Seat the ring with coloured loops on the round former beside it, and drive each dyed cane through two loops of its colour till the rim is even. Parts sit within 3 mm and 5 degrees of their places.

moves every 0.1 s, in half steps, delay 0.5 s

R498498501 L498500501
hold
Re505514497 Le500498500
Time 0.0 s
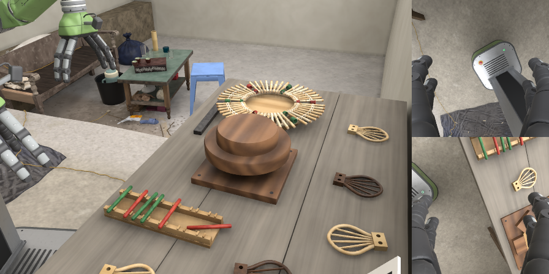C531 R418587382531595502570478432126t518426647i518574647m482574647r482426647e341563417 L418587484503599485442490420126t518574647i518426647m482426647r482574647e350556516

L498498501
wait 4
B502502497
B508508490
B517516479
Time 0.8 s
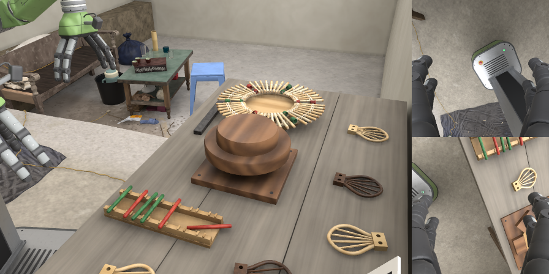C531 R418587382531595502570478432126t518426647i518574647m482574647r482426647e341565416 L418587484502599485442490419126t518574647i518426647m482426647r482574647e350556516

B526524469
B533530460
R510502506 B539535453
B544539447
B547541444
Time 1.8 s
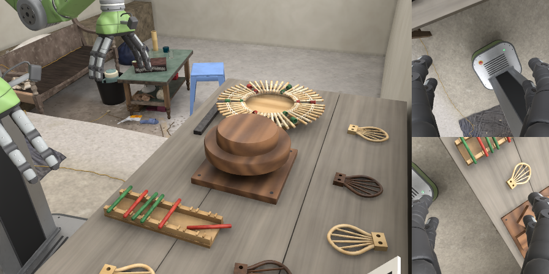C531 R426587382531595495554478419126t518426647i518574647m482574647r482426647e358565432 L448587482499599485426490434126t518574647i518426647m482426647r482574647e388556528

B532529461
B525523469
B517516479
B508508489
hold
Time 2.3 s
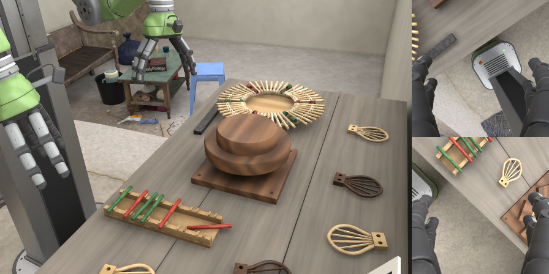C531 R434587380529595489536478409126t518426647i518574647m482574647r482426647e377565442 L476588473496599486414489451126t518574647i518426647m482426647r482574647e426556530

hold
hold
hold
hold
hold
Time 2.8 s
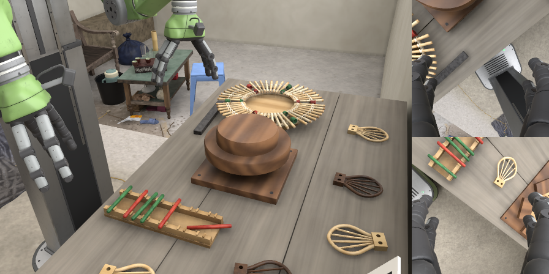C531 R436587379528595487530478407126t518426647i518574647m482574647r482426647e384565445 L485588469495599486411489457126t518574647i518426647m482426647r482574647e439556529

hold
hold
hold
R513498498498492501500t500503500i500497500m500497500r500503500 L507498497500498500500t500497500i500504500m500504500r500496500
R532498498495482504500t500509500i500491500m500491500r500509500 L522498490500494500500t500491500i500509500m500509500r500491500
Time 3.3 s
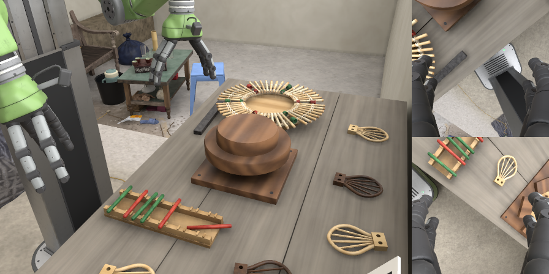C531 R435587378528595487530478407126t518426647i518574647m482574647r482426647e384565445 L484587469495599486411490457126t518574647i518426647m482426647r482574647e439556529

R554498501494470505500t500512500i500488500m500488500r500512500 L537498484501488502500t500488500i500512500m500512500r500488500
R566500508492462506500t500510500i500489500m500489500r500511500 L549500483503484501500t500490500i500511500m500511500r500489500
R571498523488454508500t500507500i500489500m500489500r500511500 L560498482503480501500t500493500i500511500m500511500r500489500
R570498539488446508500t500505500i500489500m500489500r500511500 L568498485503478501500t500494500i500511500m500511500r500489500
R561498548488444508500t500505500i500489500m500489500r500511500 L572496492503474501500t500495500i500511500m500511500r500489500
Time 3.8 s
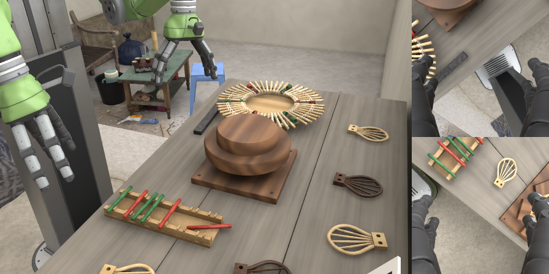C531 R438587378528595487536477410123t518430647i518569647m482569647r482431647e386565443 L486587468495599486411489455123t518570647i518431647m482431647r482569647e441556527

R554498552488444508500t500506500i500489500m500489500r500511500 L571498499503472501500t500494500i500511500m500511500r500489500
R549498556490442507500t500507500i500489500m500489500r500511500e510498502 L572498507503472501500t500493500i500511500m500511500r500489500e545484478
R543500557489442505500t500508500i500489500m500489500r500511500e509502500 L573498513503470501500t500492500i500511500m500511500r500489500e541478484
R539500557489444505500t500509500i500489500m500489500r500511500 L570498522503470501500t500491500i500512500m500512500r500488500
R534502557490444507500t500509500i500488500m500488500r500512500 L568500530503468501500t500491500i500512500m500512500r500488500
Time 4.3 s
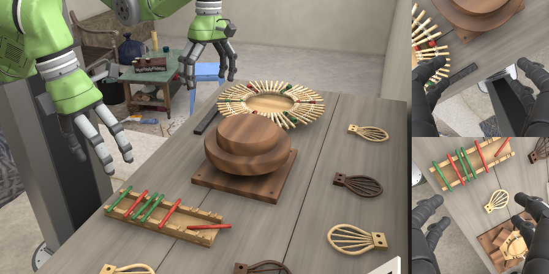C531 R456587384526596490570474433094t518443647i518553647m482553647r482447647e391563439 L501587463495599488421489440094t518557647i518447647m482447647r482553647e450555520

R532502558492444506500t500509500i500490500m500490500r500510500 L566500535503468501500t500491500i500510500m500510500r500490500
R531502556492444506500t500509500i500494500m500494500r500506500 L563500538503468501500t500491500i500505500m500505500r500495500
R530500557492442506500t500512499i500496499m500496499r500504499 L560500542504466498500t500488500i500503500m500503500r500497500
R528502558491442504500t500503499i500494498m500494498r500506498 L557502544504466498500t500497500i500506499m500506499r500494499
R526502558493444503500t500512497i500480494m500480494r500520494 L556502546504466500500t500488497i500520494m500520494r500480494
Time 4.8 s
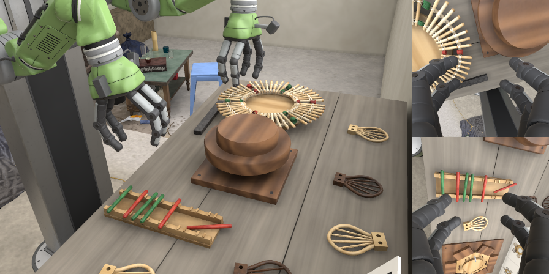C531 R468587399523597492595476482066t518455647i518537647m482537647r482463647e395561440 L521587466496599490440490420066t518545647i518464647m482464647r482536647e462550514

R525504557493444503500t500504500i500501500m500501500r500499500 L553502550504466500500t500496500i500500499m500500499r500500499
R525504557493442503500t500507499i500495499m500495499r500505499 L552502553504466500500t500497500i500495501m500495501r500505501
R523504558493442503500t500499502i500510503m500510503r500490503 L550504553504468500500
R524504559495442503500t500499501 L548506554504468498500
R524506559495444503500t500498501 L547506555504466498500
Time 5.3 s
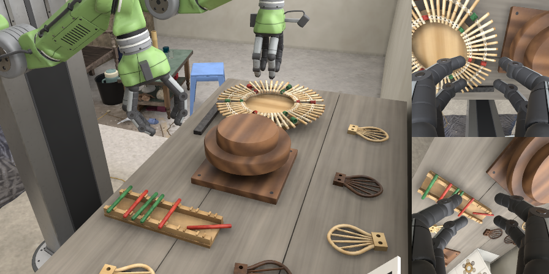C531 R478589416520598496589483542037t518469646i518522645m482522645r482478645e399558443 L540588479497600493472492404038t518531646i518477645m482477645r482523645e475549514

R522506560495444503500 L547506555502468499500
R522506563495442503500 L545506556502468499500i500499500m500499500
R523506562494442501500 L545508556504470498500
R523508562496442500500 L545510556504470498500
R525512566496442500500 L544510554504472498500
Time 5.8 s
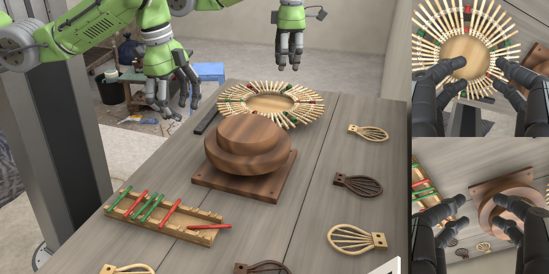C531 R485590432518598500554490583038t518473647i518527647m482527647r482473647e403556446 L555590494498600495504496400039t518528646i518473646m482473646r482527646e485548517

R526514567496442500500 L544512554504472498500
R528514571497442499500 L546516553504474498500
R529518570497444499500 L544518550504476498500
R530520566497450499500 L540518541501480497500
R527520556499458498500 L535516532501484497500
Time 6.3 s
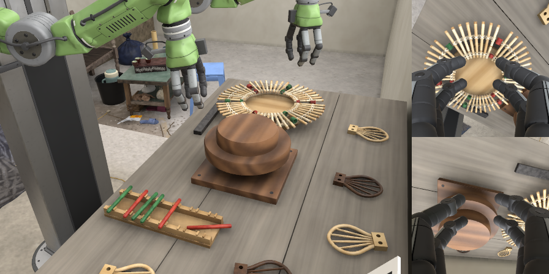C531 R493593450514599503502497600039t518472647i518528647m482528647r482472647e410554449 L568593509499600497532498405040t518528646i518472646m482472646r482527646e494547522

R519518540499470498500 L526512521501490497500
R512514525499482498500 L515508513501494497500
R503506512501490497500 L504504505
hold
R497498499
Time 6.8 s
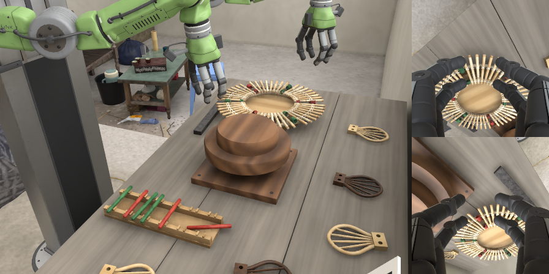C531 R501599468511599506454499589039t518472647i518528647m482528647r482472647e419553455 L581599522499600499551500414040t518528646i518472646m482472646r482527646e504544527

hold
hold
hold
R496498500 L496496500
R495498498
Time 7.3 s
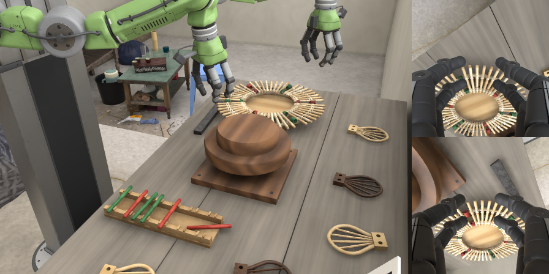C531 R503601472512599508446500584039t518472647i518528647m482528647r482472647e421553456 L583600523500600500554499416040t518528646i518472646m482472646r482527646e506544528

hold
hold
hold
L496498500
R497508499e503508501 L496508500e504498500
R496524500e503516501 L496522500e504506500
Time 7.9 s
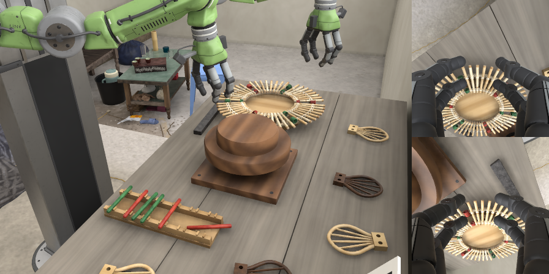C531 R503601472512599508446500584039t518472647i518528647m482528647r482472647e420553456 L583600523500600500554499416040t518528646i518472646m482472646r482527646e506544528

R497524499e503518501 L497522499e504512500
R497516499e503516501 L497516499e504514500
R497512499e503514501 L497510499e504512500
R496512500e503514501 L496510500e504512500
R496512500e504512500 L496510500e504512500
R498512501e504512500 L496510500e504512500
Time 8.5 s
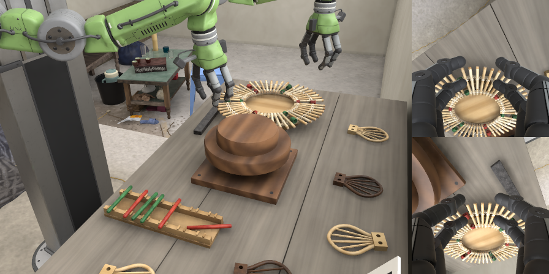C531 R503604472511599507446500584039t518472647i518528647m482528647r482472647e420555456 L583603523500600500554500416040t518528646i518472646m482472646r482527646e506544528

R498508501e505510502 L496506500e504510500
Re504508500 Le504506500
Re504504500 Le505504497
hold
hold
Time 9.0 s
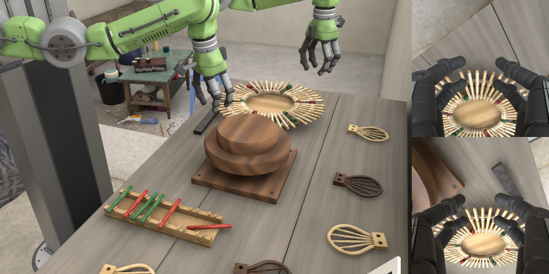C531 R503608472512599508446500584039t518472647i518528647m482528647r482472647e420560456 L583608523500600500554499416040t518528646i518472646m482472646r482527646e505549528

R498510501 L496508502500498500500
R499522503 L497522504
R501534506 L496536506
R502544508 L495544504
R500544504 L495544504
